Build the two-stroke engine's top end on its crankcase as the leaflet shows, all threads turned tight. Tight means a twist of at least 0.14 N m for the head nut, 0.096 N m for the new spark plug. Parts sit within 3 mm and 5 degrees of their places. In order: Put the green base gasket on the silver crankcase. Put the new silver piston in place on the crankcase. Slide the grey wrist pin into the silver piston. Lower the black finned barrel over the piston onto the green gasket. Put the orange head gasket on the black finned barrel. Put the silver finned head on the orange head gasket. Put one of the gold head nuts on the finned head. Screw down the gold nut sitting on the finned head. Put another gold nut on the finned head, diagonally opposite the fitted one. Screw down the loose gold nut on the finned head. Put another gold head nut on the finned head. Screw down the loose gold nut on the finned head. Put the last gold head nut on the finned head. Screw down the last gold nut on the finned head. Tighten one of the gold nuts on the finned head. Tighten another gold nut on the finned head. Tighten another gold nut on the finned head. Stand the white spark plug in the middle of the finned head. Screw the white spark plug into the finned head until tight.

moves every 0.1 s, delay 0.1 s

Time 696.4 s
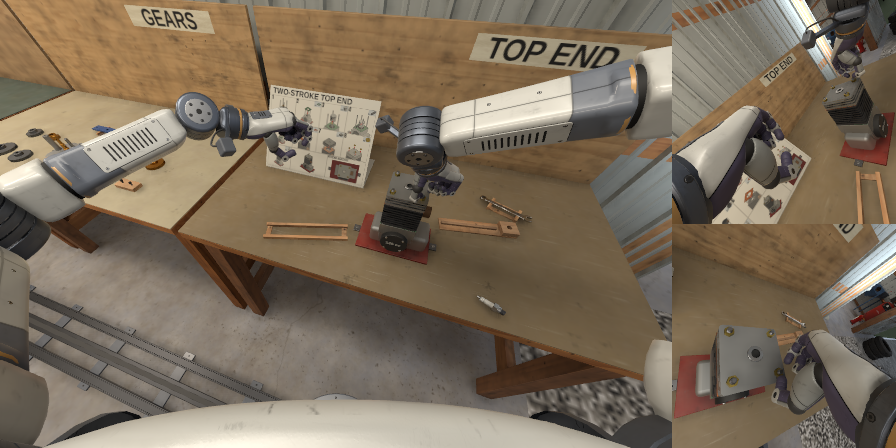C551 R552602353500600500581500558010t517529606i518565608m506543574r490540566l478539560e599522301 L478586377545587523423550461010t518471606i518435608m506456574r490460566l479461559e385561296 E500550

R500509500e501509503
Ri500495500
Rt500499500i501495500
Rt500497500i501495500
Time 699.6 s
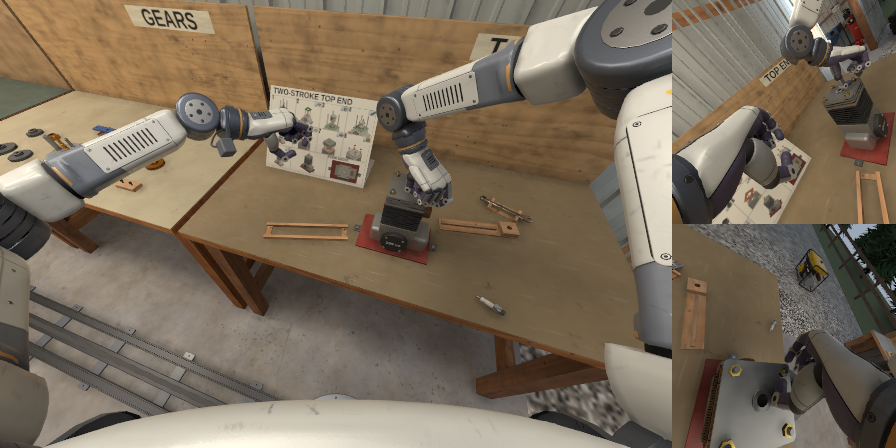C551 R551605353500600500570500429015t516526606i517568608m506543571r490540562l479540556e569516311 L478586377545587523423550461010t518471606i518435608m506456574r490460566l479461559e385562296 E500550

R500499500500490500500r500500502l500500502e510504500
R501499500500490500500m500500501r500500502e513506500
R501498500500490500500r500500502
R500498500500490500500
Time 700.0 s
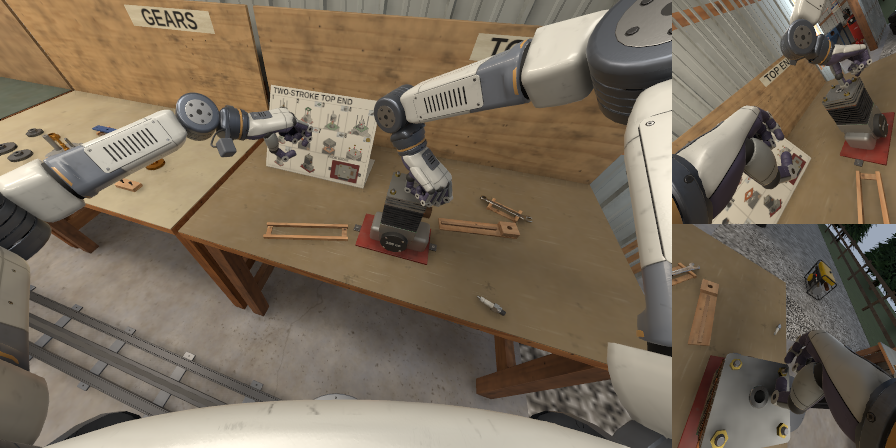C551 R551605353500600500578500438013t517527606i517567608m506543574r490540565l478540559e572518310 L478586377545587522423550461010t518471606i518435608m506456574r490460566l479461559e385562296 E500550

R499498500500493500500
Rl500499501
R500500500500499500500
hold
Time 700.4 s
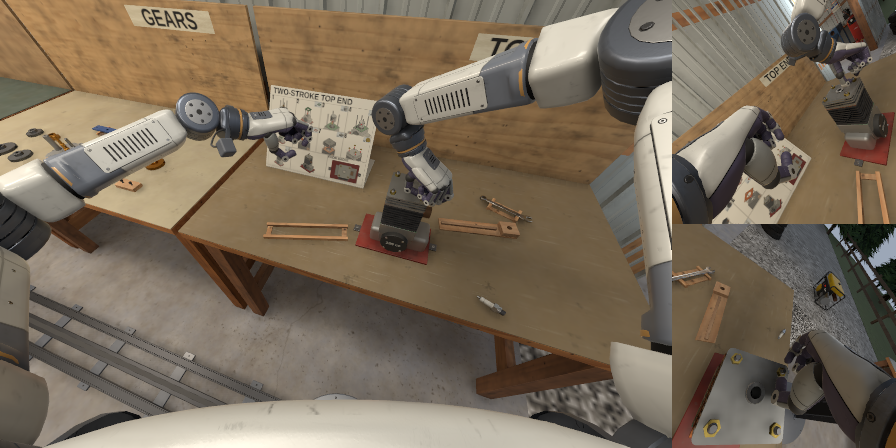C551 R551604353500600500584500446013t517527606i517567608m506543574r490540566l478539560e573517310 L478586377545587522423550461010t518471606i518435608m506456574r490460566l479461559e385562296 E500550

R501500500
hold
hold
R500499500t500501500i500499500
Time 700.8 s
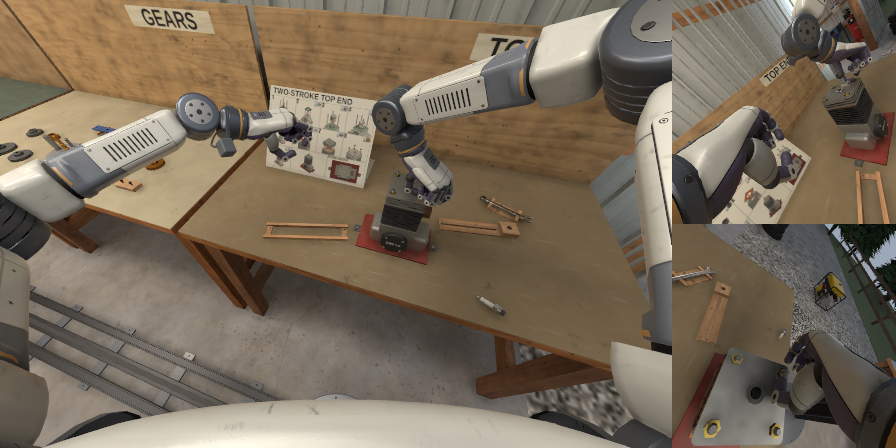C551 R552604353500600500584500446013t517527606i517567608m506543574r490540566l478539560e573517310 L478586377545587522423550461010t518471606i518435608m506456574r490460566l479461559e385562296 E500550

R500494501500499500500t500502500i500498500l501500499
R499489502500496500500t501504499i501496499m500500498r500501498l501501498
R498491504500488500500t500501500i500498500m499500500r500501500l501500500
R496497506500479500500i500501500m500500501r500500501
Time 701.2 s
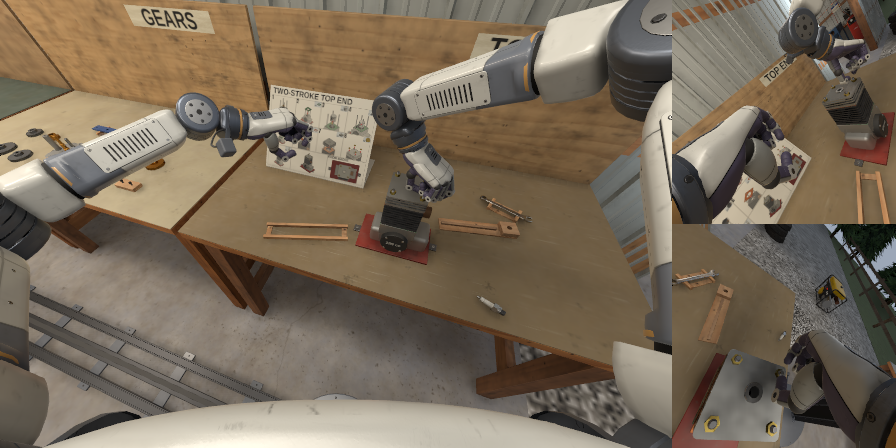C551 R551601353500600500586500450009t518530606i518564607m506543573r490540565l479539559e573516309 L478586377545587522423550461010t518471606i518435608m506456574r490460566l479461559e385561296 E500550

R495500511500468500500i500501501l500500501e509504500
R494500514500460500500i500501500e519510500
R494501517500452500500e527515499
R493501518500448500500e529512496
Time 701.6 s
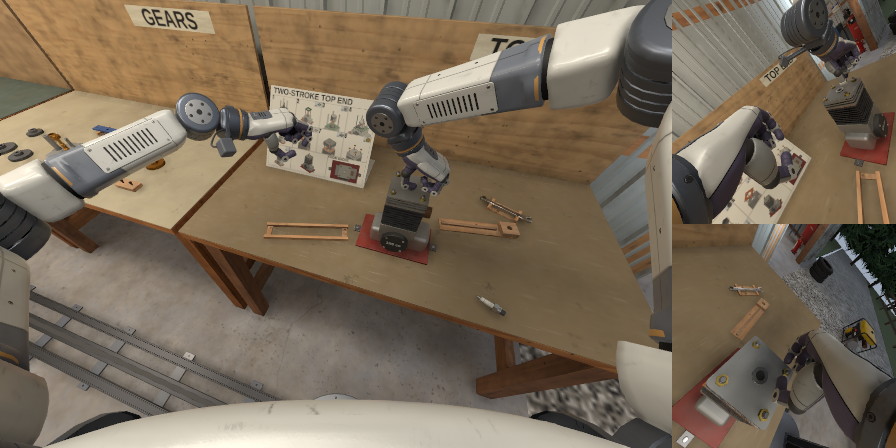C551 R549601358500600499600500496010t517529606i518565608m506543574r490540566l479539560e577517309 L478586377545587522423550461010t518471606i518435608m506456574r490460566l479461559e385562296 E500550

R492500519501446500500e532511493
R491500519501445500500
R491500519501445501500
R491500519500445501500e533504484
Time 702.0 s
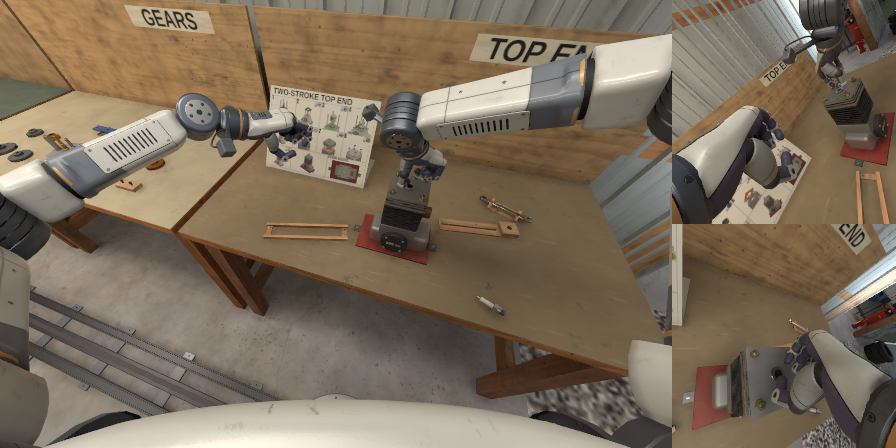C551 R546601366500600499575500567011t517529606i518565608m506543575r490540566l479539560e589521306 L478586377545587522423550461010t518471606i518435608m506456574r490460566l479461559e385562296 E500550

R493501518500447501500e530506485
R493501517500449500500e527508486
R494500515501456501500e522510489
R495500513501464501500e515509493
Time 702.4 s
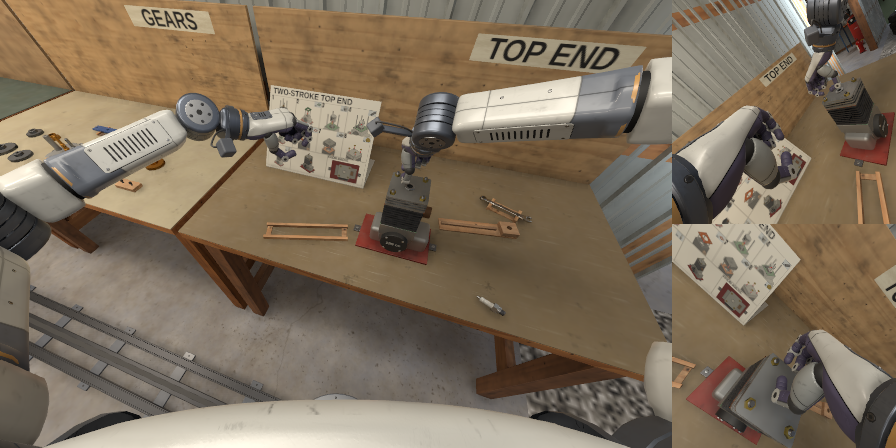C551 R542601373501600499511501599011t517529606i518565608m506543575r490540566l479539560e601523301 L478586377545587522423550461010t518471606i518435608m506456574r490460566l479461559e385561296 E500550

R496502510501474501500
R498505506500483501500
R499510503
R500512501500497500500t500505500i500495500
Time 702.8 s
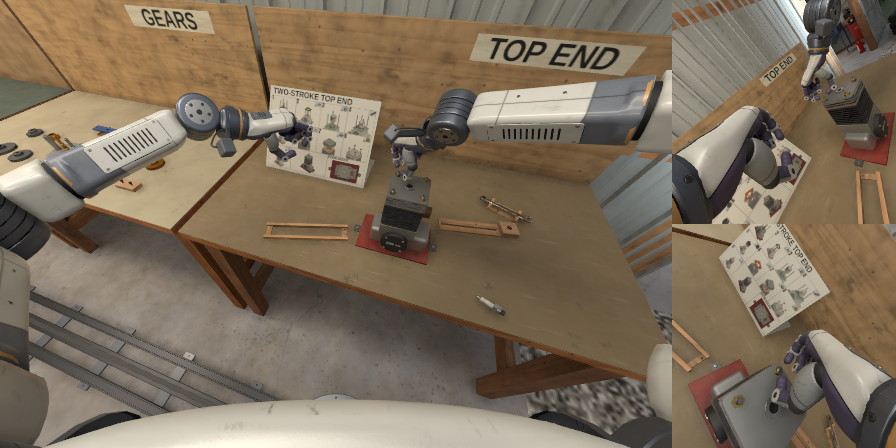C551 R541603377500600500476500597011t517529606i518565608m506543575r490540566l479539560e605528299 L478586377545587522423550461010t518471606i518435608m506456574r490460566l479461559e385562296 E500550

R500510500
Ri500495500
Ri500495500
Rt500501500i500495500
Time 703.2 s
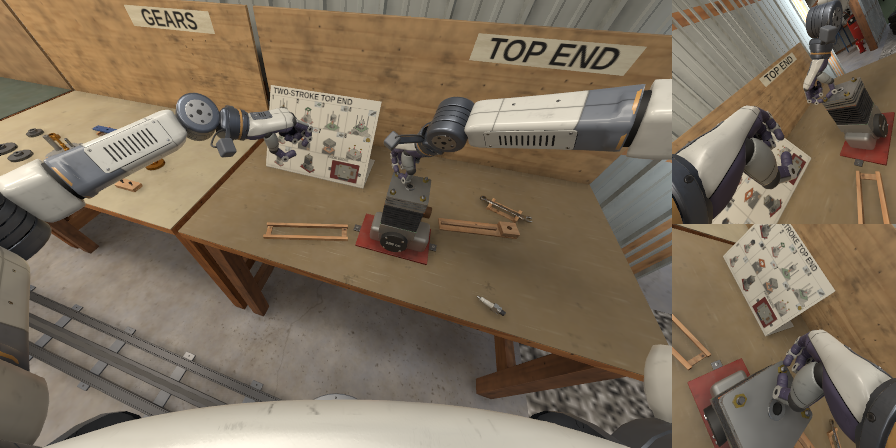C551 R541605377500600500476500597003t517534606i518559608m506543575r490540566l479539560e605529300 L478586377545587522423550461010t518471606i518435608m506456574r490460566l479461559e385562296 E500550

Rt500502500i500499500
Rt500499500i500499500
Rt501505497i501493496m500500498r500500498l500500499
Rt502512493i503486492m500500497r500500497l500500497
Rt502517490i504482488m500500497
R500500499500503500500m500500497r500500497l501500497
R500500499500516500500t502518490i504481488m500500497r500500497l501501498
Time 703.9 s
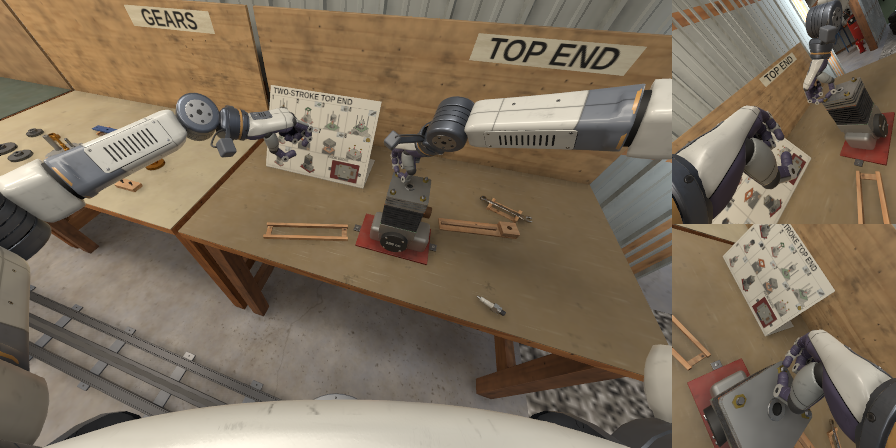C551 R541605377500600500476500597001t518535606i518558608m507543572r490540564l479539557e605529300 L478586377545587522423550461010t518471606i518435608m506456574r490460566l479461559e385562296 E500550

R500500499500531500500m500500497r500500497l501501498e483492509
R500500498500540500500m500500497r500500497l500500498
R500501498500541500500i504481487m500500497r500500497l500500498
R500501499500537500500e472495514
